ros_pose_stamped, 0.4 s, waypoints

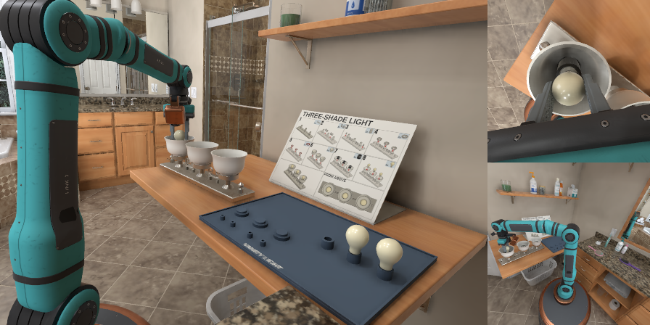R 362 533 942, 0 0 -100, 97 -24 0, 42. Base. Camera 299 -630 1156, 26 93 -26, 96 -26 5
pose: {position: {x: 0.3617, y: 0.5326, z: 0.9423}, orientation: {x: 0.786, y: 0.618, z: 0.002, w: 0.001}}
gripper: {position: 0.0421}
base: {forward: 0.0000, left: 0.0000, turn_left: 0.000}

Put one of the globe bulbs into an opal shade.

pose: {position: {x: 0.3623, y: 0.5326, z: 0.9399}, orientation: {x: 0.712, y: 0.703, z: 0.001, w: 0.001}}
gripper: {position: 0.0520}
base: {forward: 0.0000, left: -0.0001, turn_left: 0.000}
